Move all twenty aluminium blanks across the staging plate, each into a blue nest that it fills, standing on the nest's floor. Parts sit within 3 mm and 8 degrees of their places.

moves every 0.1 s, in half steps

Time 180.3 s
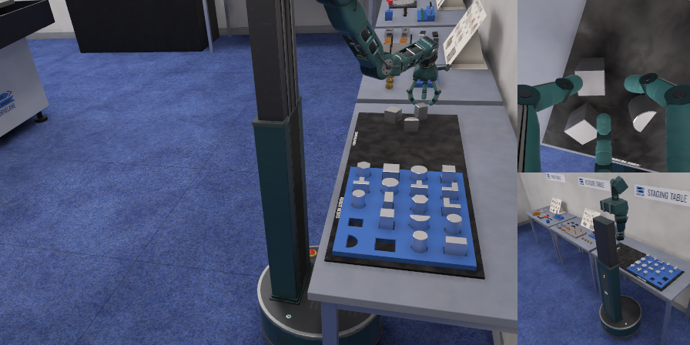C530 R652695701500600499465499406055t500464653i531518652m469518653e593634644

R499508533503498500500
hold
R501500501501498499500
hold
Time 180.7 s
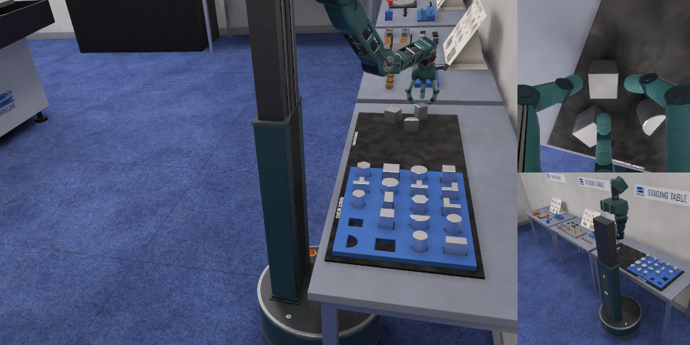C530 R652695704500600500466500406055t500464653i531518652m469518653e594632647

hold
R500510500
R500520500
R499530499
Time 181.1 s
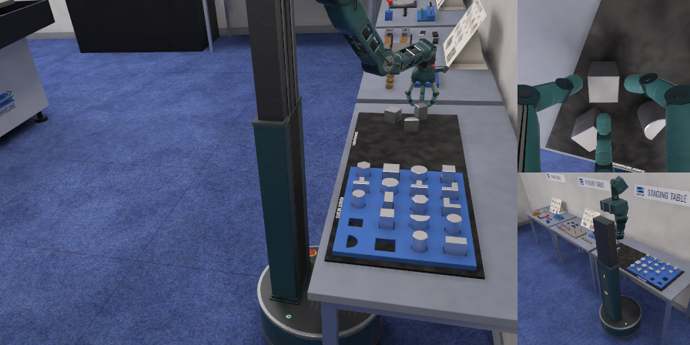C530 R652698704500600500466500406055t500464653i531518652m469518653e594632647

R501532499
R501528499
R500520500
hold
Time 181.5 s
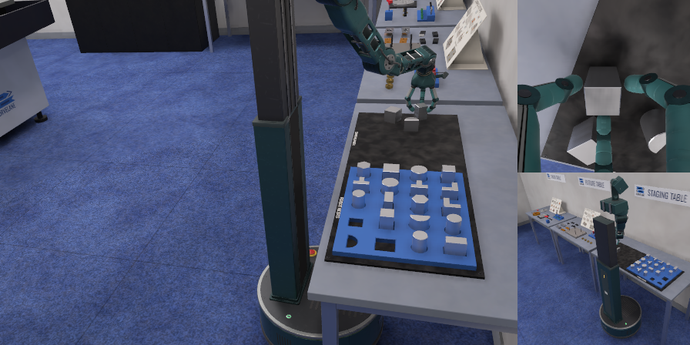C530 R652704704500600500466500406055t500464653i531518652m469518653e595631648

hold
hold
hold
Rt500506500i496497500m505497500
Rt500511500i491495500m510494500
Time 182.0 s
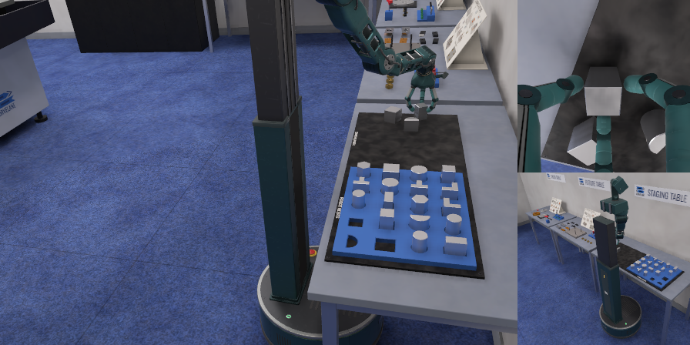C530 R652704704500600500466500406050t500467653i529517652m471517653e595631648

Rt500512500i490494500m511494500
Rt500506500i490494500m511494500
Rt500504498i495497498m503498498
Rt500510495i487493493m509495494
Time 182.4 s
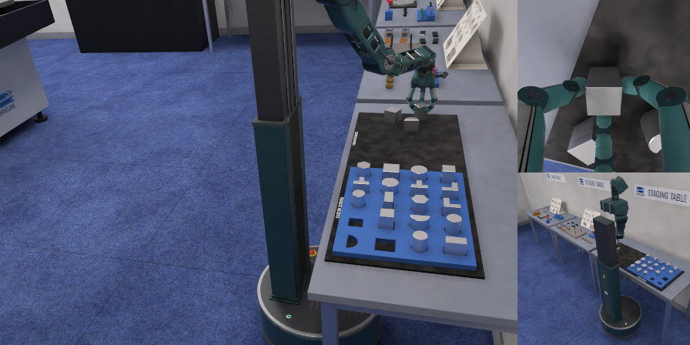C530 R652704704500600500466500406039t500471653i525515653m478512653e595631648

Rt500516493i482489490m514492491
Rt500512495i486491493m510494494
R500488500m509495496
R500466500
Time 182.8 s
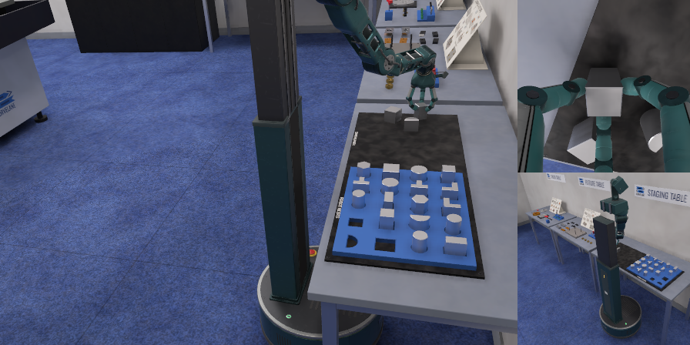C530 R652702704500600500466500406038t500472652i525514652m479512651e595632647

R501440493t500513495i485491493m510494496
R504422479500504500500t500514494i483489492m512493494
R508426452500510500500t500516493i481488490m514492493
R513446421500514500500t500517493i480488490m515491493
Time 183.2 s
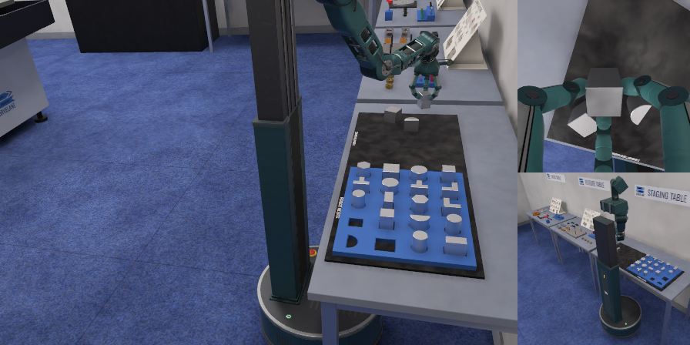C530 R653688697501600501462501408037t500472652i525514652m480512651e592635643

R513470392499518501500i480488490
R510486373499524501500i480488490m514492493
R504496361499526501500
R499500359499528501500
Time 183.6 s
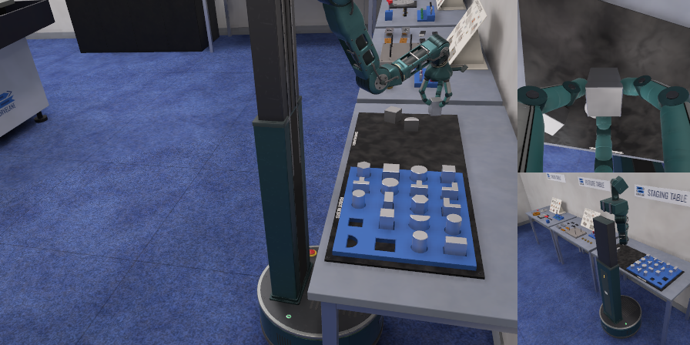C530 R655685669500600501446500416037t500472652i525514652m480512651e587641631

R490500359499530501500
R483500360500530500500i480487490
R476500362499530499500i480487490
R468500365497532500500i480487490
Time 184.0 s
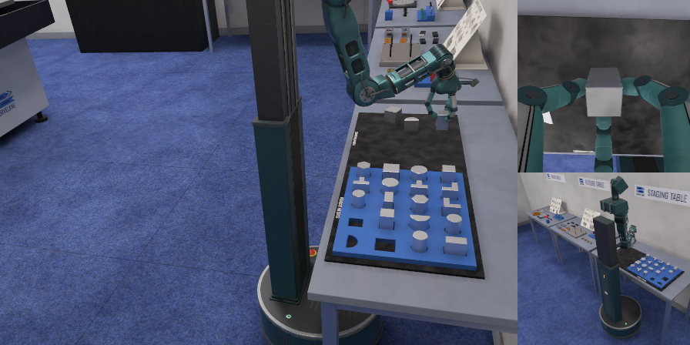C530 R651685639501600501428501430037t500472652i525514652m480512651e577646620

R461500366499534501500i480487490
R453500367499536501500i480487490
R445500370497538500500i480487490
R438500375497538500500i480486490
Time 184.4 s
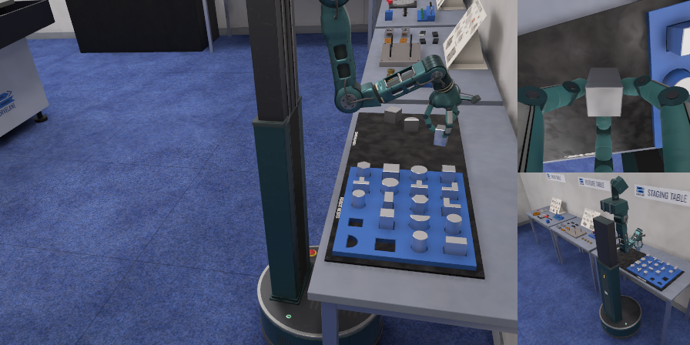C530 R640685611501600501412501452037t500472652i525514652m480512651e564648614

R432500378499540501500i481486490m514492494
R427500380499542501500i481486490
R420500385499546501500i481486490
R414500388499548501500i481486489
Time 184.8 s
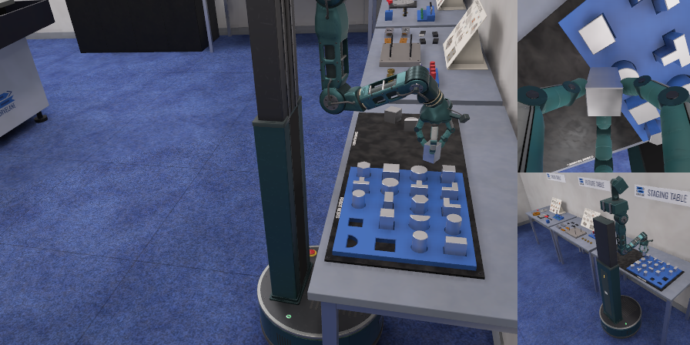C530 R624685586501600502402501483037t500472652i525514652m480512651e555649616

R410500392497548503500i481486489
R407500395496548501500i481486489
R401502398499548501500i481486490
R397500402499548501500i481486490
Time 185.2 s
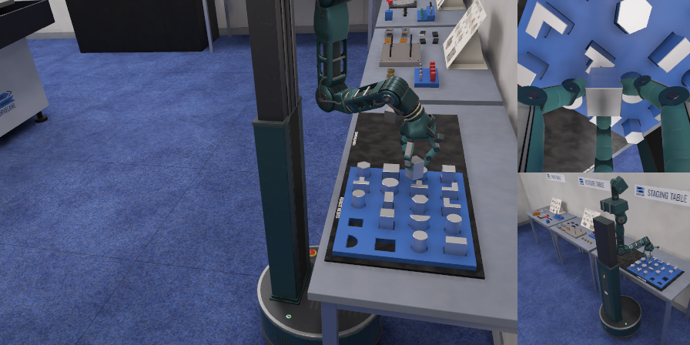C530 R604685564501600501402501518037t500472652i525514652m480512651e552648619

R394500408497548503500i481486490
R389500411497548503500i481486490
R385500418499548501500i481486490
R380500422499546501500i481485490
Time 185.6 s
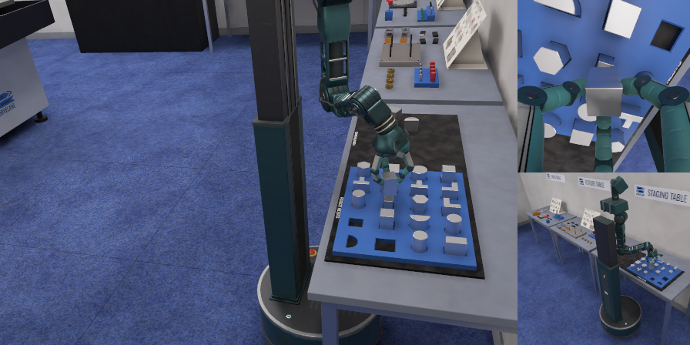C530 R580685546501600501414501551037t500472652i525514652m480512651e554649617

R385500432497540503500i481485490
R393502443499536504500i481485490
R415520458500528503500i481485490
R443548475499518501500i481485490m513493494
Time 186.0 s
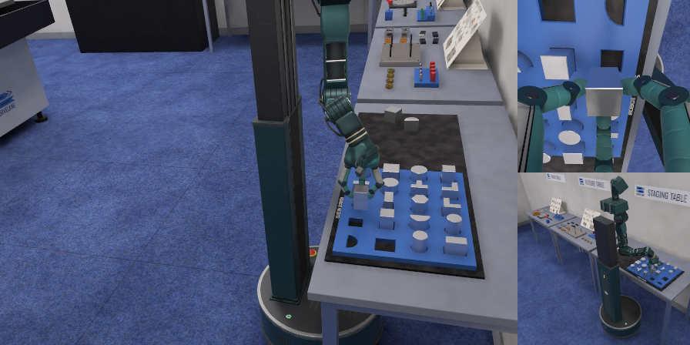C530 R559689535501600501429500570037t500472652i525514652m480512651e554648611

R469558486499508501500i481485490m513493494
R489550494i481485490
R497532497i481485490
R500514500i481485490
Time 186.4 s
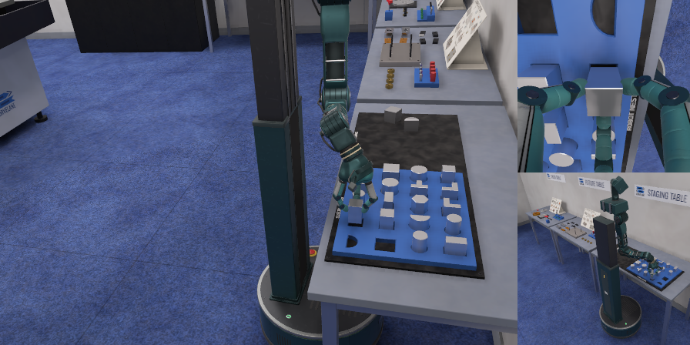C530 R557698534500600500430500571037t500472652i525514652m480512651e554648611

Ri481485490
Ri481485490
Ri481484490
R501500501i481484490
R501504501i481484489
R500508500i481484489
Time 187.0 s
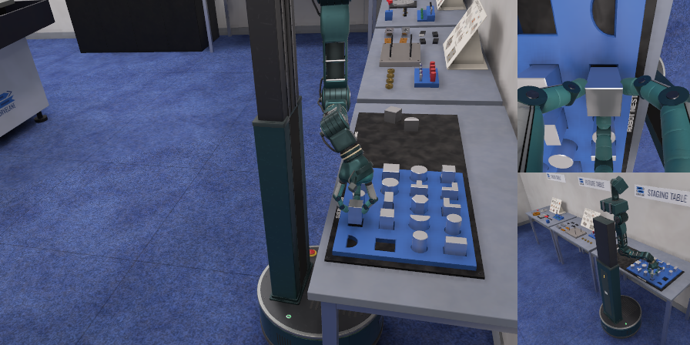C530 R557698534500600500430500571037t500472652i525514652m480512651e554648612

R500510500i481484489
R500510500t501517493i481484489
R500510500t501517493i481484489
R500510500t501517493i481484489
